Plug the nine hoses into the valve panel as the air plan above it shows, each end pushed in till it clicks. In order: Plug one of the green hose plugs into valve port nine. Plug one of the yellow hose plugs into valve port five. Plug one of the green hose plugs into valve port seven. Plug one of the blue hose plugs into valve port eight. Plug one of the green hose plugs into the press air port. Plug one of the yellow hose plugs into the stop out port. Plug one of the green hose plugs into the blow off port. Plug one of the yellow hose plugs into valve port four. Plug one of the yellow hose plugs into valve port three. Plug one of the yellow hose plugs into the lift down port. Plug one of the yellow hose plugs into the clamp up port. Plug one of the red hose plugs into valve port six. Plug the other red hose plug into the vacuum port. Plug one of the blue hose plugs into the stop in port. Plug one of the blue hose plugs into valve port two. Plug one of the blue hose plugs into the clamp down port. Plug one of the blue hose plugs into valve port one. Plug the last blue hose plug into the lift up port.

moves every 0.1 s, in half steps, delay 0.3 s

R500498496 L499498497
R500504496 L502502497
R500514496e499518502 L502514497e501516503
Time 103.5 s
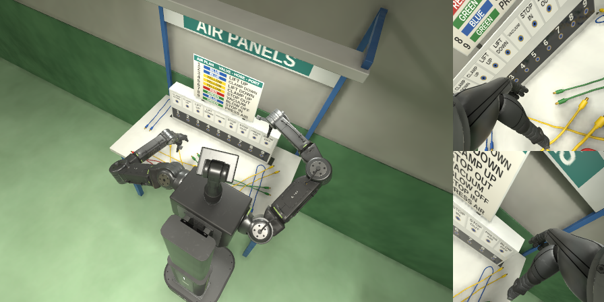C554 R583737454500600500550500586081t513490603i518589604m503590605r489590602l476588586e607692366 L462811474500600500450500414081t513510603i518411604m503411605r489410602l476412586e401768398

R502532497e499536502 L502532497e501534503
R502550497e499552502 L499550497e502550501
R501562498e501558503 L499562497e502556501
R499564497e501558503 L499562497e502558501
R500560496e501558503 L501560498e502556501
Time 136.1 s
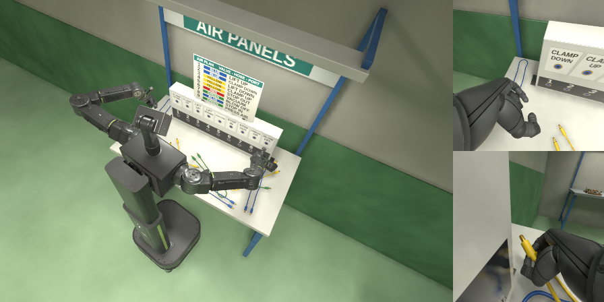C554 R614847471528583549587500451000t515534589i516542590m505538553r492535547l482536542e559774400 L416795536556578472515458410014t514479590i514442592m505463562r492466555l482467550e333747482

R487510479499502502500t500489502i498514502r500499504l500499503
R487508481t500494500i499509500m500500504
R492506486i499503500r500500502l500500501
Ri500499500l500500501
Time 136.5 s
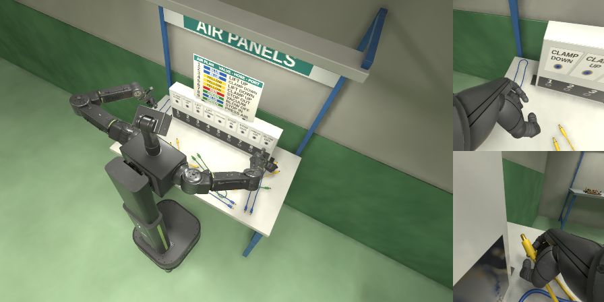C554 R613848470528583549587500451004t514527591i515551591m505537558r492534551l482533546e559774399 L416795536556578472515458410014t514479590i514442592m505463562r492466555l482467550e333747482

Rt500499500r500500502l500500501
Rl500500501
Rl500500501
hold
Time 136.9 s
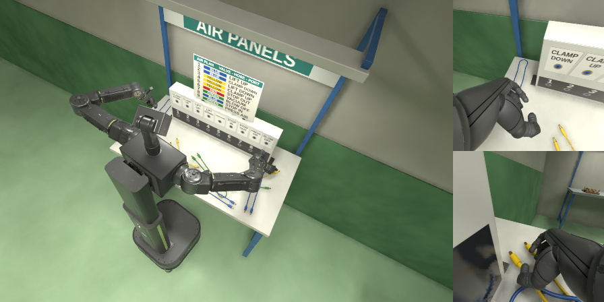C554 R612849467528583548587500450014t514522591i514559592m505537562r492534554l482533548e559774397 L416795536556578472515458410014t514479590i514442592m505463562r492466555l482467550e333747482

hold
R497506501503508499500t500501500i500499500
R496514503503518499500
R496526507504532497500e482524552
R496534511504538497500
R497536510504532497500
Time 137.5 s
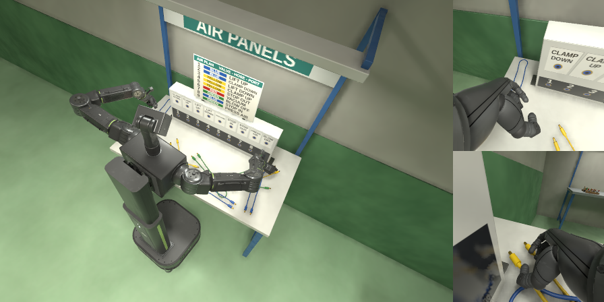C554 R612849467528583548586500449014t514521591i514557592m505537562r492534555l482533549e559774397 L416795536556578472515458410014t514479590i514442592m505463562r492466555l482467550e333747482

R498532508501522498500
R499524502
R500516500
hold
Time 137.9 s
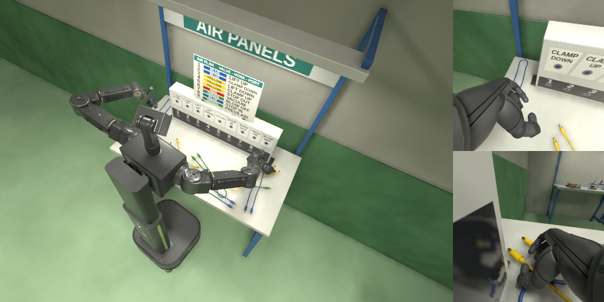C554 R612855469538582544575501434013t514522591i514557592m505537562r492534555l482533549e556779406 L416795537556578472515458410014t514479590i514442592m505463562r492466555l482467550e333747482

R500504500
hold
Rt500502500i500497500
Rt500504500i500495500
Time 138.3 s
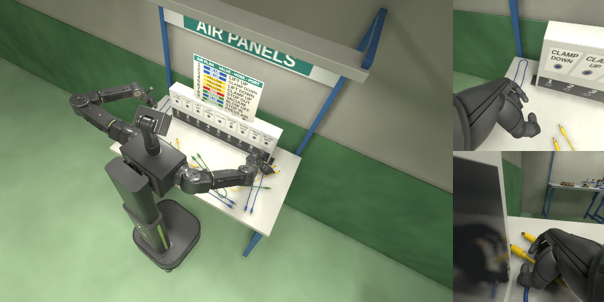C554 R612858469540581542572500431013t514522591i514557592m505537562r492534555l482533549e553782409 L416795536556578472515458410014t514479590i514442592m505463562r492466555l482467550e333747482

Rt500504500i500495500
Ri501495500
Rt500502500i501495500
Rt500502500i501495500
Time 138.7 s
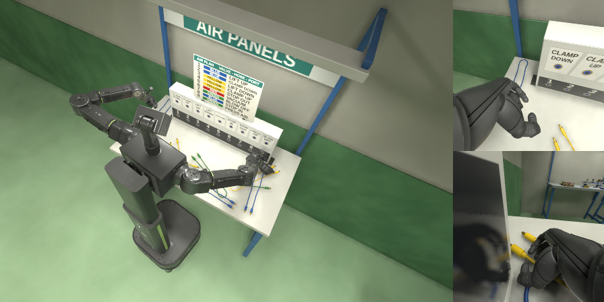C554 R612858470540582542572500431010t514523591i514554592m505537562r492534555l482533549e553782410 L416795536556578472515458410014t514479590i514442592m505463562r492466555l482467550e333747482

Rt500502500i500495500
Rt500503500i500495500
Rt500504500i501495499
Rt500505499i500499499
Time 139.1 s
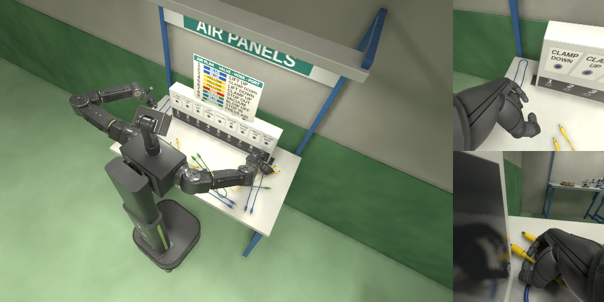C554 R612858470540582542572500431003t514527591i516548592m505537562r492534555l482533549e553782410 L416795536556578472515458410014t514479590i514442592m505463562r492466555l482467550e333747482

hold
Rt501503498i501495497
Rt501509495i502489494m500500498r500500498l501500499
Rt502514492i503484490m500500497l501500498
